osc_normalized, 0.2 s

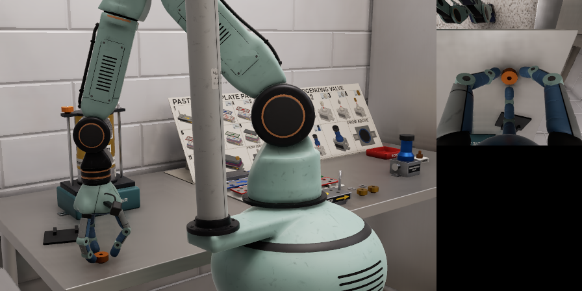R 228 285 25, -1 -1 -100, 51 86 -1, 39, tips 0 -26 147, 25 14 147, -25 14 147. Base. Camera -766 707 460, 79 -58 -20, -59 -81 0

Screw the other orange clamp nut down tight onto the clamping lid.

[-0.001, -0.001, -0.035, 0.000, 0.000, 0.000, 0.66, 0.000, 0.001, 0.000, -0.008, -0.009, 0.001, 0.029, -0.014, 0.001, 0.000, 0.000, 0.000]
